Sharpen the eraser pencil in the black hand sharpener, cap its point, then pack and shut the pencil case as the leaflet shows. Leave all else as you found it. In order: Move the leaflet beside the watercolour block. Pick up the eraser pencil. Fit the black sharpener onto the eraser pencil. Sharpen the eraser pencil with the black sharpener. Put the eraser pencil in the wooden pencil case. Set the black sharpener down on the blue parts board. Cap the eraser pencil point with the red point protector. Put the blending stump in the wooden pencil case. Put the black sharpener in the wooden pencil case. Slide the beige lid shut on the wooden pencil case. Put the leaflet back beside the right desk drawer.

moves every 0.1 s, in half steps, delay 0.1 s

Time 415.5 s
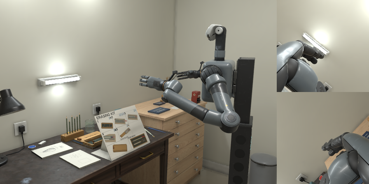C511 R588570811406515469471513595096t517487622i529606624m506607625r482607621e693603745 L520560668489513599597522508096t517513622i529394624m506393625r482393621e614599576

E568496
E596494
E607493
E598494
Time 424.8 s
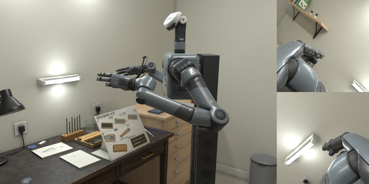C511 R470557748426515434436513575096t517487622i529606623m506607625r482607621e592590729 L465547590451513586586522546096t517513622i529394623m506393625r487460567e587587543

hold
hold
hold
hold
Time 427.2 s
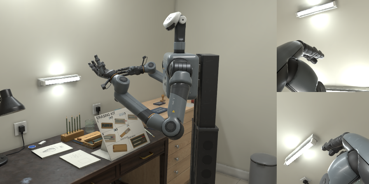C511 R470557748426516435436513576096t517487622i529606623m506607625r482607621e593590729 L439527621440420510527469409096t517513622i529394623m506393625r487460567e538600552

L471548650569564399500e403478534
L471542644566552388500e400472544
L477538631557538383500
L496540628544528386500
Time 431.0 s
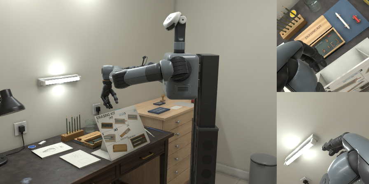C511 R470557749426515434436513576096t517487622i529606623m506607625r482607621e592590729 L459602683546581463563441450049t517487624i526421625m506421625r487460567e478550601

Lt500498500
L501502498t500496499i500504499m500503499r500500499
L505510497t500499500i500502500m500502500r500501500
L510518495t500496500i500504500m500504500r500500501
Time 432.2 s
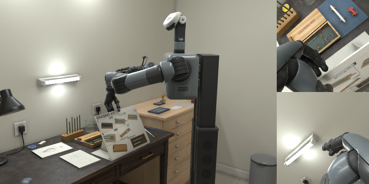C511 R470557749426515434436513576096t517487622i529606623m506607625r482607621e592590729 L465613679546581463563441449028t517475623i526430625m506431624r487460567e479556596

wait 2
Lt500494500i499507500m500506500
hold
Li499507500m500506500
Lt500495500i499507500m500506500
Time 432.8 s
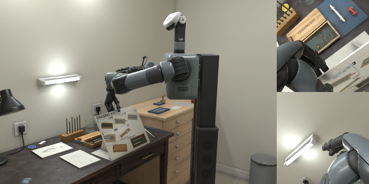C511 R470557749426515435436513576096t517487622i529606623m506607625r482607621e592590729 L465613679546581463563441449021t517472624i525435625m506435625r487460567e479556595

Li499507500m500506500
Lt500496500i499508499m500506499
L500500500t500495500i499508499m500506499
Lt500495500i500502499m500506500
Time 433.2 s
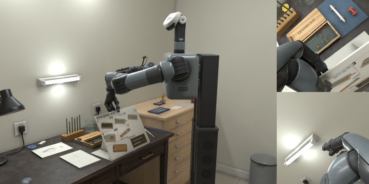C511 R470557749426515435436513576096t517487622i529606623m506607625r482607621e592590729 L465613679546581463563441449009t517467624i524443625m506442625r487460567e479556595

Lt500495500
Lt500495500m500501500
Lt501486495i499508498m500506496r500500499
Lt503474487i499516494m500514491r500500497
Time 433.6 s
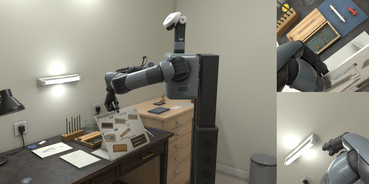C511 R470557749426515435436513576096t517487622i529606623m506607625r482607621e592590729 L465613680546581463563441449001t517463624i524445624m506446625r487460567e479556596

Lt505465479i498521490m500520487
Lm500519488r500500497
Lt506465481m500518490r500500497
Lr500500497
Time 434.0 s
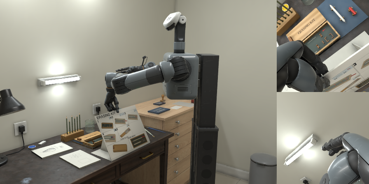C511 R470557749426515435436513576096t517487622i529606623m506607625r482607621e592590729 L465613679546581463563441449000t516461623i524447624m506447624r487460564e479556595

Lr500500497
hold
Lm500518489r500499497
hold
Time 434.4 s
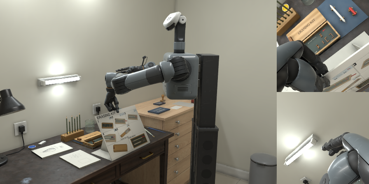C511 R470557749426515434436513576096t517487622i529606623m506607625r482607621e592590729 L465613679546581463563441449000t516461623i524447624m506448624r487460560e479556595

hold
Lr500499498
L500496500
hold
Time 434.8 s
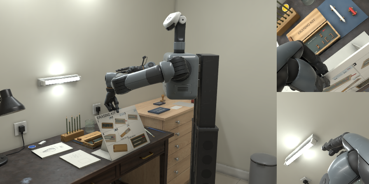C511 R470557749426515434436513576096t517487622i529606623m506607625r482607621e592590729 L465613679546581463563441449000t516461623i524447624m506448624r487458557e479556595

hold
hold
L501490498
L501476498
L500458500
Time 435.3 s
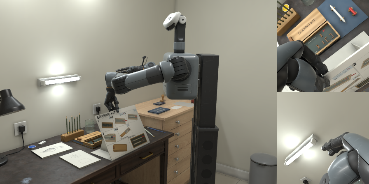C511 R470557749426515435436513576096t517487622i529606623m506607625r482607621e592590729 L465612679546581463563441449000t516461623i524447624m506448624r487458556e479556595

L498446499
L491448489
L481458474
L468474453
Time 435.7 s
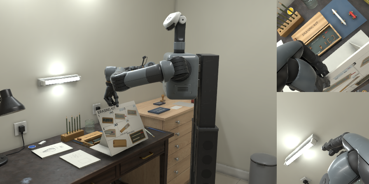C511 R470557749426515434436513576096t517487622i529606623m506607625r482607621e592590729 L464602679545581463563442449000t516461623i524447624m506448624r487458556e478552594

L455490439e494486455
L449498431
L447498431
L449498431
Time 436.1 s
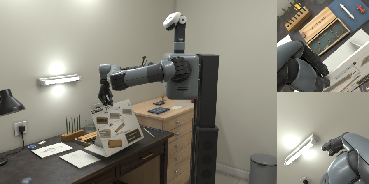C511 R470557749426515434436513576096t517487622i529606623m506607625r482607621e592590730 L455599666545581463563442449000t516461623i524447624m506449624r487458556e477549585

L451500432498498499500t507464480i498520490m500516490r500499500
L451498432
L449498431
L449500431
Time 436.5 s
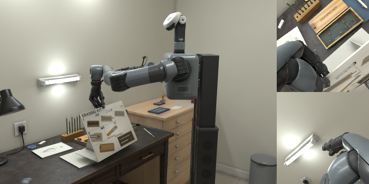C511 R470557749426515434436513576096t517487622i529606623m506607625r482607621e592590730 L444599651546581463564441450000t517461623i524447624m506448624r486457556e478549575

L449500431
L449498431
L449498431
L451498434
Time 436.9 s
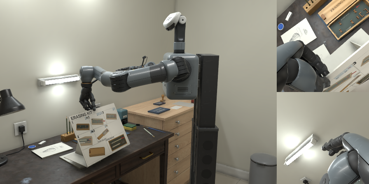C511 R469557749426515434436513576096t517487622i529606623m506607625r482607621e592590730 L432599636546581463563441450000t517461623i524447624m506449623r486457556e479548568

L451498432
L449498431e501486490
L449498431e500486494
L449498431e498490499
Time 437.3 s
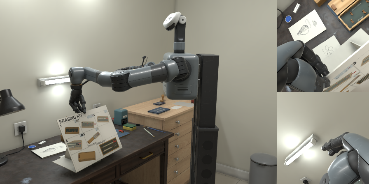C511 R470557749426515435436513576096t517487622i529606623m506607625r482607621e592590729 L421599621546581463563441450000t517461623i524447624m506449623r486457556e480546565

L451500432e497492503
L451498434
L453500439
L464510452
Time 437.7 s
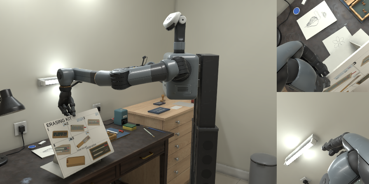C511 R469557749426515435436513576096t517487622i529606623m506607625r482607621e592590729 L410599606546581463563441450000t517461623i524447624m506449623r486457556e479544565

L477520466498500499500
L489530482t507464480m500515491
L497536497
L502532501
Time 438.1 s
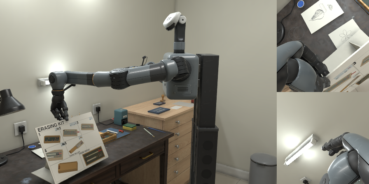C511 R469557748426516435436513576096t517487622i529606623m506607625r482607621e592590729 L404604598546581463563441450000t517461623i524447624m506449623r486457556e478545569

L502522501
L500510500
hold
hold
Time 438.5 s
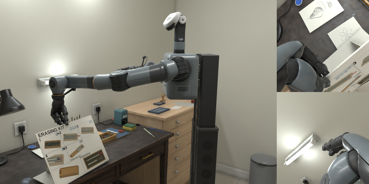C511 R470557749426515435436513576096t517487622i529606623m506607625r482607621e592590729 L404609598546581463563441450000t517461623i524448624m506449623r486457556e478548571

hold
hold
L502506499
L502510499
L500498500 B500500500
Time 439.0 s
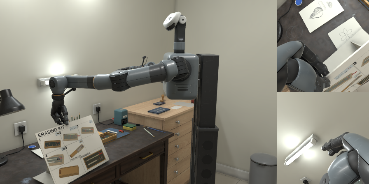C511 R470557749426515435436513576096t517487622i529606623m506607625r482607621e592590729 L404609598546581463563441450000t517461623i524448624m506449623r486457556e478548571

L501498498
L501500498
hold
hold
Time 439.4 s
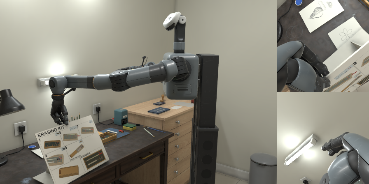C511 R469557749426515435436513576096t517487622i529606623m506607625r482607621e592590729 L403609598546581463563441450000t517461623i524448624m506449623r486457556e478548571

Lt508464480i498521489m500514492
hold
hold
L501502498t505472487i499516493m500511494
Lt502490497i500506498m500504498
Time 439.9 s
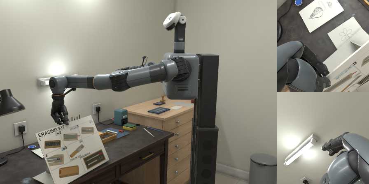C511 R470557749426515434436513576096t517487622i529606623m506607625r482607621e592590729 L404609598546581463563441450000t517461623i524448624m506449623r486457556e479548570

L502502499t500501500i500499500m500499500
L502502501500500500500
Lt500501499i500498500m500498500
Lt500501499i500497500m500497500
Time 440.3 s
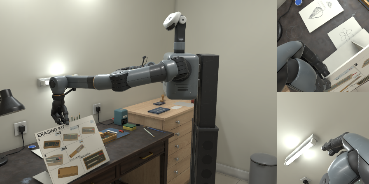C511 R470557749426515435436513576096t517487622i529606623m506607625r482607621e592590729 L404609598546581463563441450001t517465624i524447624m506447624r486457556e479548570

L501502498t500504500i501493500m500493500r500501502
Lt500510500i501488500m500486500r500501505
Lt500511501i501487501m500486501r500503506
Lr500502506
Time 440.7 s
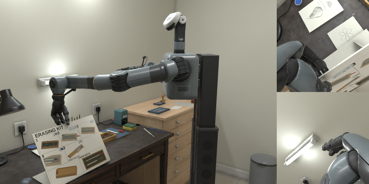C511 R470557749426515435436513576096t517487622i529606623m506607625r482607621e592590729 L404609598546581463563441450018t517471623i525437624m506436624r487458560e479548570

Lr500501505
Lt500501500i500498500
Lr500500502
hold
hold
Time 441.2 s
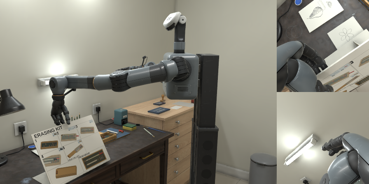C511 R470557749426515435436513576096t517487622i529606623m506607625r482607621e592590729 L404609598546581463563441450030t517476624i526430625m506430624r487460566e479548570

hold
L489480509
L476460518
L472452523
L475456522
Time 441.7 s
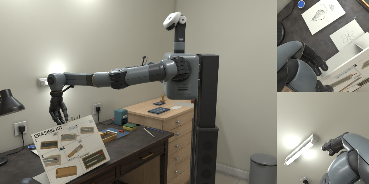C511 R470557748426516435436513576096t517487622i529606623m506607625r482607621e592590729 L401604600546581463563441450030t517476624i526430625m506430624r487460566e477545575

L485472515
hold
hold
hold
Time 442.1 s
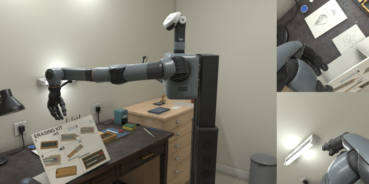C511 R470557749426515435436513576096t517487622i529606623m506607625r482607621e593590729 L398599603546581463563441450030t517476624i526430625m506430624r487460566e476541585

hold
hold
hold
L500500500
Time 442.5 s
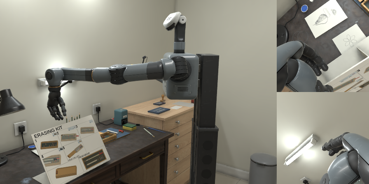C511 R470557749426515435436513576096t517487622i529606623m506607625r482607621e592590729 L398599603546581463563441450030t517476624i526430625m506430624r487460566e476542584

hold
L500500500
hold
hold
B500500498
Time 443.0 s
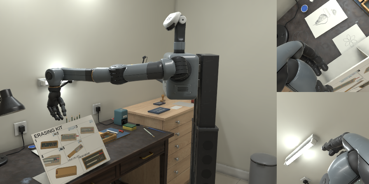C511 R470557749426515435436513576096t517487622i529606623m506607625r482607621e592590729 L398599603546581463563441450030t517476624i526430625m506430624r487460566e476542585

B498500493
B496500485
B494500476
L503498503 B493500468
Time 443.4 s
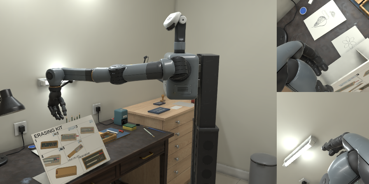C511 R473557751424516436438513577096t517487622i529606623m506607625r482607621e595590729 L398599607545581462562441448030t517476624i526430625m506430624r487460566e476542586

R505500503 B491500461
L499500504 B489501454
L500500502 B487501448
B486501441
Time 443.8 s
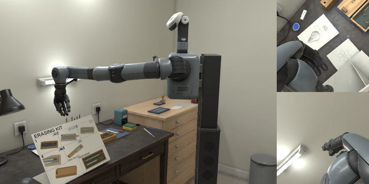C511 R491557762417515446447513584096t517487622i529606623m506607625r482607621e608590726 L399599628540581457555441441030t517476624i526430625m506430624r487460566e474541597

B485501436
B483501431
R502500500 L502500502 B482501426
B481502421
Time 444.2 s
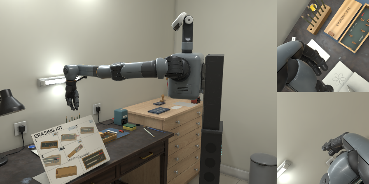C511 R522557774409515462464513592096t517487622i529606623m506607625r482607621e629590717 L407599660532581450544441432030t517476624i526430625m506430624r487460566e474541615

B480502417
B479502416
R502498500 B479502416
B479502414
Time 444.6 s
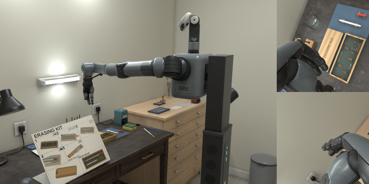C511 R565557781402515485487513598096t517487622i529606623m506607625r482607621e654590700 L425599698519581444526441424030t517476624i526430625m506430624r487460566e480541638

B479502414
B479502414
B479502416
B480502418
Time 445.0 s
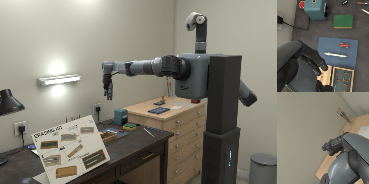C511 R609557777402515510513513598096t517487622i529606623m506607625r482607621e675590676 L453599732504581441506441420030t517476624i526430625m506430624r487460566e491541660

B480502421
B481502424
B482502429
B483502434
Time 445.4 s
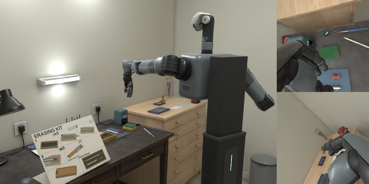C511 R649557763407515533535513593096t517487622i529606623m506607625r482607621e689590649 L487599756490581442487441421030t517476624i526430625m506430624r487460566e506541677

L497500500 B484502440
B486502446
R497500500 B488502452
B490501458
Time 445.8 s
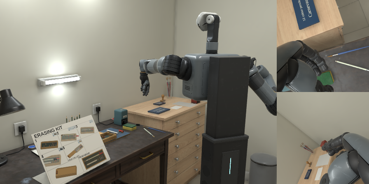C511 R676557745415515550552513585096t517487622i529606623m506607625r482607621e695590625 L516599769479581445472441424030t517476624i526430625m506430624r487460566e521541688

L496502499 B491501465
R496500502 B492501472
B494501478
B497501486
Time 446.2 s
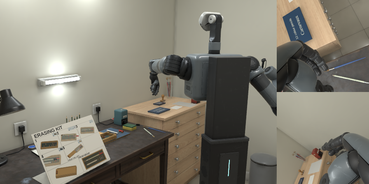C511 R690557734420515558560513579096t517487622i529606623m506607625r482607621e697590611 L532599773474581447465441427030t517476624i526430625m506430624r487460566e531542693

R497500501 L498500499 B499501493
hold
R496500503
hold
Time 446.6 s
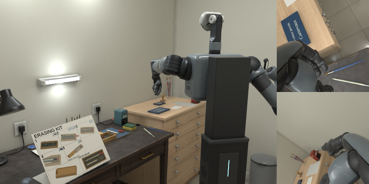C511 R692557732421515560562513578096t517487622i529606623m506607625r482607621e697590608 L535599774473581448464441428030t517476624i526430625m506430624r487460566e532542694

hold
hold
Rm500497500
Rm500480498r501487501
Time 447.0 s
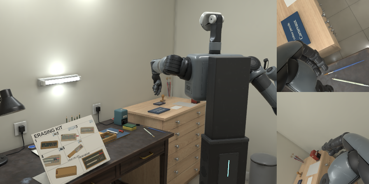C511 R692557732421515560562513578096t517487622i529606623m506607625r482607621e697590608 L535599774473581448463441428030t517476624i526430625m506430624r487460566e532542694

Rm500453484r503461495
Ri500499500m500445461r505440469
Rm500462456r503451452
Rm500486469r501477455
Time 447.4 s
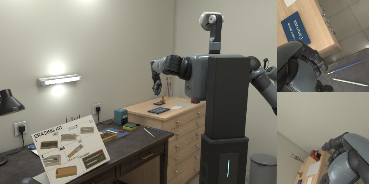C511 R692557732421515560562513578074t517487622i529605624m506550596r487551602e697590608 L535599774473581448463441428030t517476624i526430625m506430624r487460566e532542694

hold
hold
Rr500500497
hold
R497496501503498504500
